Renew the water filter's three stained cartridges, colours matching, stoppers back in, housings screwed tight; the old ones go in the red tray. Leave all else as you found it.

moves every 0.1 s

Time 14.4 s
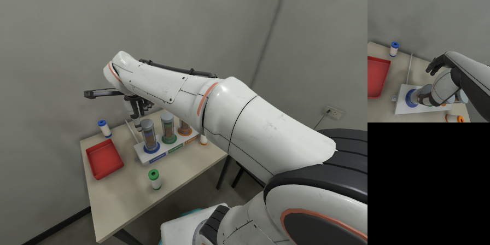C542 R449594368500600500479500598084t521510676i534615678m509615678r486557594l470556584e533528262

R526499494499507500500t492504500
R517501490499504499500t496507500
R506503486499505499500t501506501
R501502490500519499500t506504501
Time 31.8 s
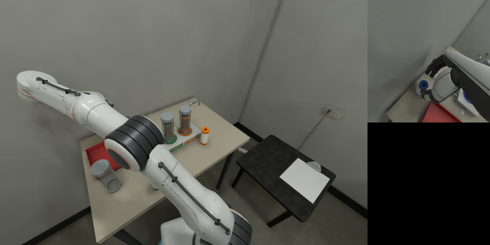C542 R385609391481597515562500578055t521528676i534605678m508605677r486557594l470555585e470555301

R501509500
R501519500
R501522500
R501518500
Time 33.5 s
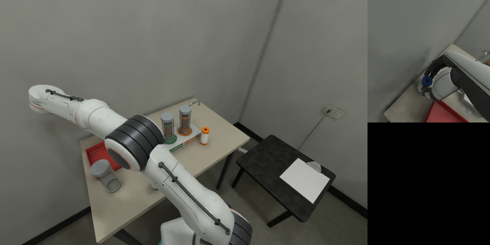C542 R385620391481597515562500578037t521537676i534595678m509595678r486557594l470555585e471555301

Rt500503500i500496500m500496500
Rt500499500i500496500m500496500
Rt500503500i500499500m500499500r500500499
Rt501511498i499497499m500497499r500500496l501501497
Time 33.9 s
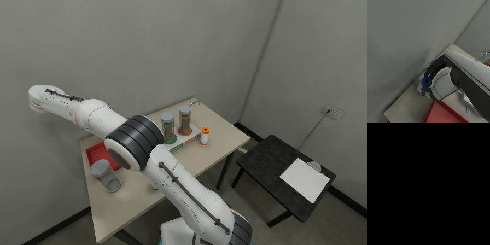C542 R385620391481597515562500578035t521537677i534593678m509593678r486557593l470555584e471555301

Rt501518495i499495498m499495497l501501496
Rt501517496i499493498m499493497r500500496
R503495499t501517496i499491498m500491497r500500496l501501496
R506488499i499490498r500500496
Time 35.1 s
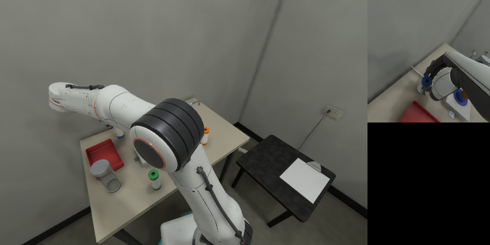C542 R408615385480597515562500579032t521539676i534593678m509592678r486560580l469559573e490538292

R508505497r500502499
R505504498
R502502499
R501502499
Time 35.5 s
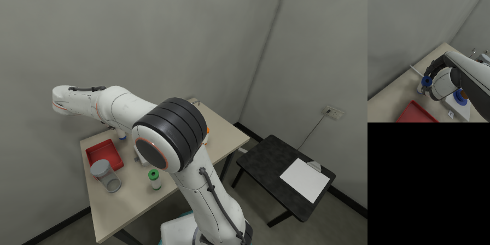C542 R410617385481597515562500578032t521539676i534593678m509592678r486561580l469559572e491538292

hold
hold
hold
R501501500
R501504500
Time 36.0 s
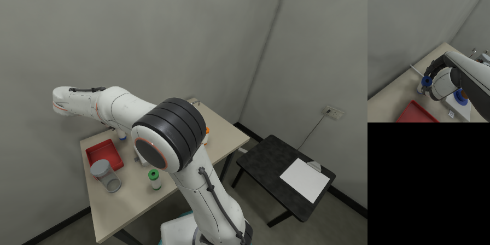C542 R410618385481597515562500578032t521539676i534593678m509592678r486561580l469559572e491538292

R501505499
R502503499
R502502499
R501501500
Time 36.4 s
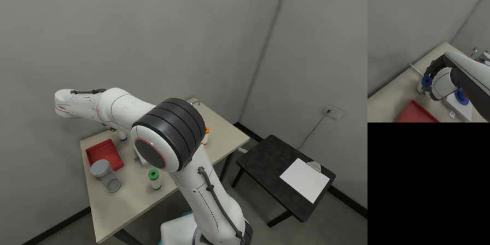C542 R410620385481597515562500578032t521539676i534593678m509592678r486561580l469559572e491538292

hold
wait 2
R501500499t500509498i499496499m500496499
Rt500501500i500499500m500499500
Rt500499500i500501500m500501500
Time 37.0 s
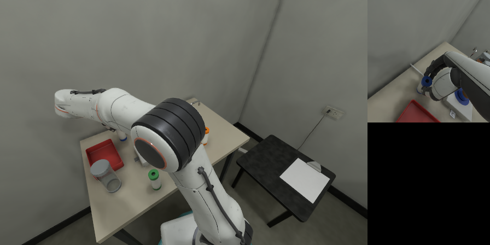C542 R410620385481597515562500578034t521537677i534593678m509592678r486561580l469559572e491538292

Rt500499500i500502500m500502500
Rt500499500i500503500m500503500
Rt500498500i500503500m500503500
Rt500492500i500508500m500508500r500497504l501498503
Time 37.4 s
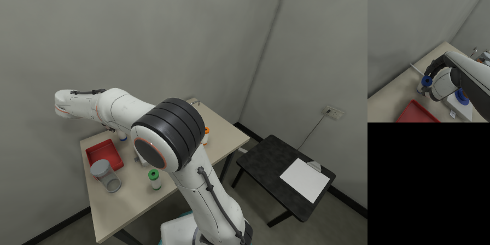C542 R410621385481597515562500578038t521536677i534596678m509596678r486561580l469559572e491538292

Rt500490500i500510500m500511500r500496505l501496505
Rt500493500r500497509l500499506
Rm500504500r500499507l500499504
Rr500500506
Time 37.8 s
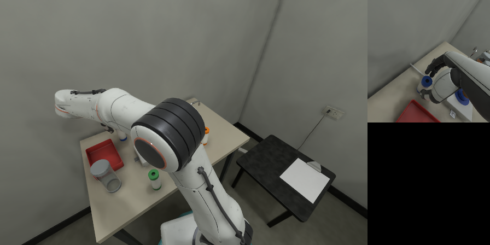C542 R410620385481597515562500578057t521527677i534606678m509606678r486557589l469557579e491538292

Rr500500503l501500502
Rr500500503l501501504
Rl501500502
Rr500500502l500500502
Rl500499502
hold
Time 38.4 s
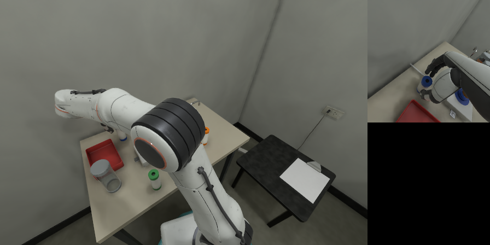C542 R410620385481597515562500578058t521527677i534606678m509606678r486557594l469556583e491538292

R501492500t500506500i500493500m500494500
R501479500t500512500i500488500m500489500
R503469499500496499500t500512500i500487500m500488500
R505466498500490498500t500511500i499486500m500488500
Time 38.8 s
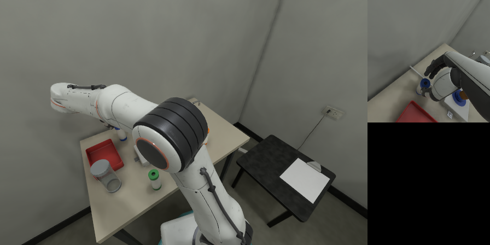C542 R410615385481597515562500579041t521535677i534597678m509598678r486557594l469555584e493537291

R508469496499486497500t500510500i499493500m500488500
R512471494499484497500t500509500i500493500m500495500
R517474493500484497500t500504500m500496500
R522476491500484497500t500502499i500497499m500498499
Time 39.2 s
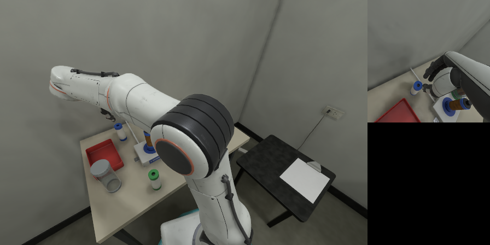C542 R415601382483598509541498591016t521548677i534585679m509586678r486557594l469555584e502533286

R525479488500484496500t501509497i499494498m500493498r500500497l501500498
R527482486500484496500t500501500i500501500m500499500r499500500l501500500
R530484485500484497500i500502501m500501501r500500501
R532486485500484497500
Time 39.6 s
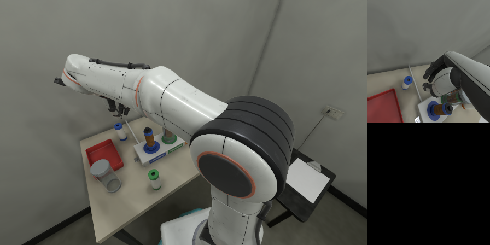C542 R426593377487599506517497599011t522550676i534584678m509583678r486557594l470555584e516529277

R532488485501484497500
R532491484501484497500
R532493485501485496500
R530495485501485496500
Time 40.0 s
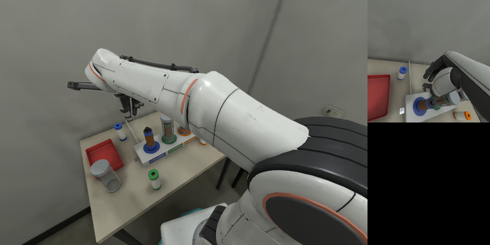C542 R440589370491599505492494600013t522549676i533584678m509584678r486557594l470555584e530528265

R527498486501484497500
R526500487501484497500
R523502489502485497500
R519504491502485497500
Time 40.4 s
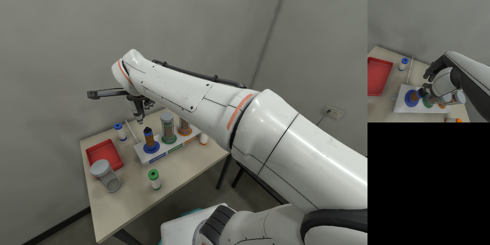C542 R451590364494600506468493594013t522549676i533584678m509584678r486557594l470555584e539530254

R514505494501487498500
R509505496501490498500
R506506497501493499500
R505508498
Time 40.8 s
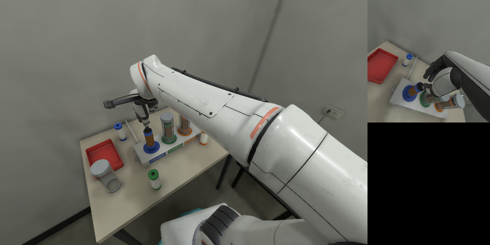C542 R455592362496600507454492588013t522549676i533584678m509584678r486557594l470555584e541531249

R504509499
R502508499
R501506499
R500503500
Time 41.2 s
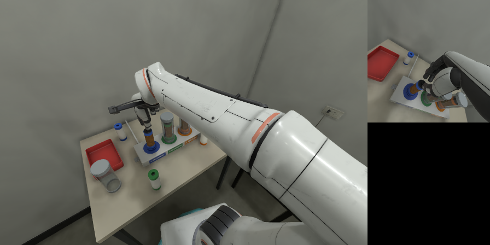C542 R456596362496600507453492588013t522549676i533584678m509584678r486557594l470555584e541532248

R500501500
R501501500
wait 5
R500500500
hold
hold
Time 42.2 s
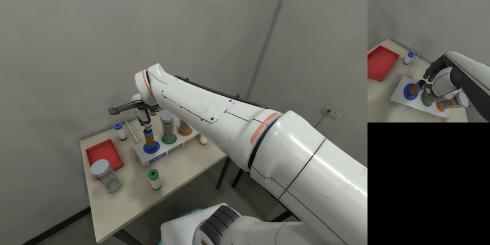C542 R456596362496600507453492588013t522549676i533584678m509584678r486557594l470555584e541532249

hold
R500506500
R499511500
R499511500
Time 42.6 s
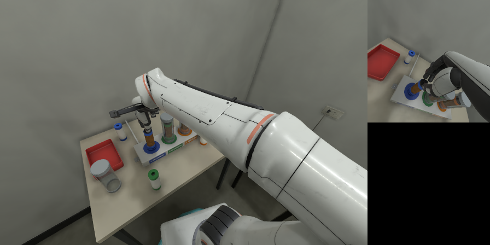C542 R455600362496600507453492588013t522549676i533584678m509584678r486557594l470555584e541531249

R500507500
R501505500
R501504500
hold
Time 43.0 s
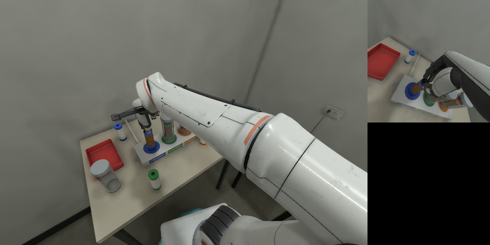C542 R455602362496600507453492588013t522549676i533584678m509584678r486557594l470555584e541531249

R501501500
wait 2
R501500500t500504500i500494499m500495500
R501499500
Rt500505500i500494500m500499500
Rt500504499i500499500m500497499r500500499
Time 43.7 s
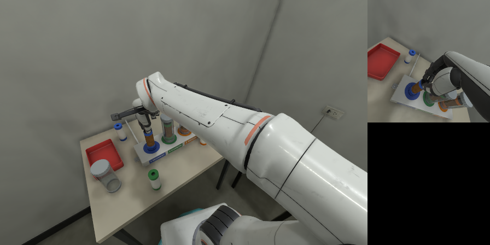C542 R456601362496600507453492588009t522551677i534580678m509582679r486557594l470555584e541531249

Rt501514495i499495497m499493496r500501496l500501498
Rt502522492i498491496m499488495r500500496l501500496
Rt502524491i497489496m499487494r500500496l501501496
Rr500500496l501501496
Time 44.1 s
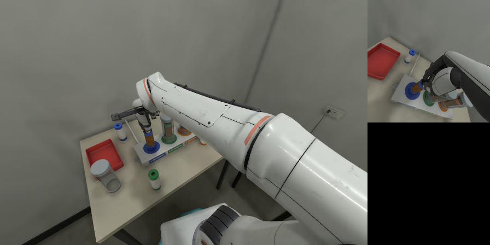C542 R456602362496600507453492588005t522553676i534579677m509581678r486557590l470556581e541531249

Rr500500496l501501496
Rr500501496l500501497
Rr500501496l500501497
Rt502520493i498491496m499489495r499501496l500501497
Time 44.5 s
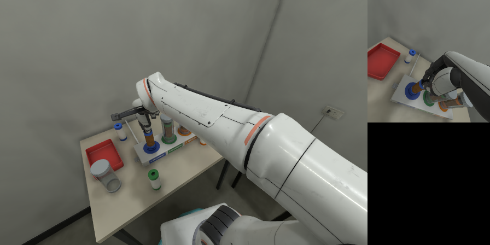C542 R456602362496600507453492588005t522553676i533579678m509581678r486558585l470558576e541531249

Rt501515495i499493498m500491497r499501496l500501497
R501497500l500501497
R500495500t501516495r500502498
R500492500t501517494i498492497m499491495
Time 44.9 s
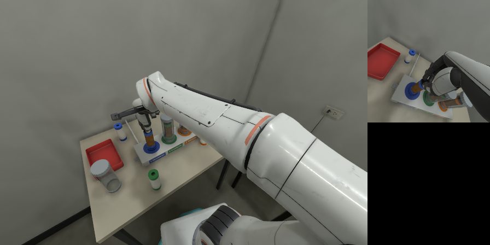C542 R456601362496600507453492588005t522553676i534579678m509581679r486559581l469559573e541531249

R500489500500499500500t501520493i498491496m499489494r500502499
R501487500t502522492i497490496m499488494
R501486500t502524491
R501490500
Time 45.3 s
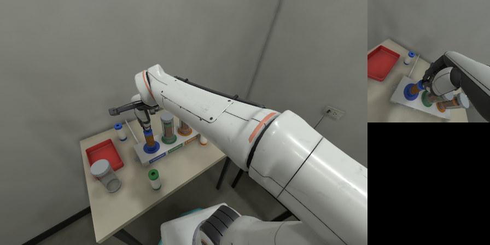C542 R455596362496600507452492587004t522553676i533578678m508580678r486561580l469559572e541531249

R501496500
hold
hold
hold
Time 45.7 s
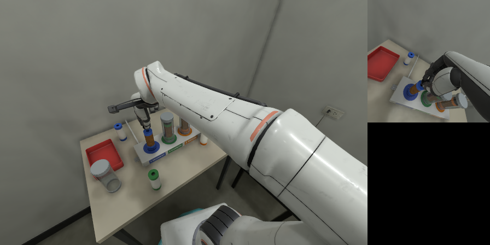C542 R456595362496600507452492587004t522553676i533578678m508580678r486561580l469559572e541531249

R495488502500501500500
R488479506
R474483513500501500500
R461494519
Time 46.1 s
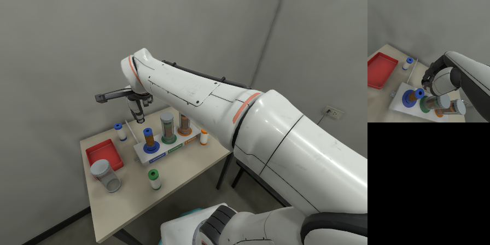C542 R447589366496600507453492588004t522553676i533578678m508580678r486561580l469559572e538530254

R455504521500501500500
R455509522
R456513521501501501500
R456515521501502501500
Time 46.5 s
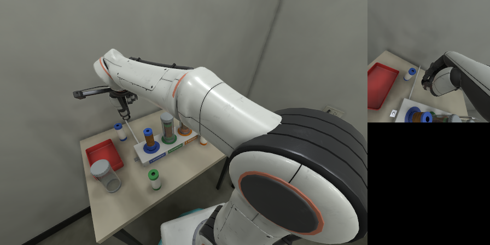C542 R428593375497600506455493589004t522553676i533578678m508580678r486561580l469559572e525528270

R458517520t501523492
R463517518
R471515514501501502500
R479513510
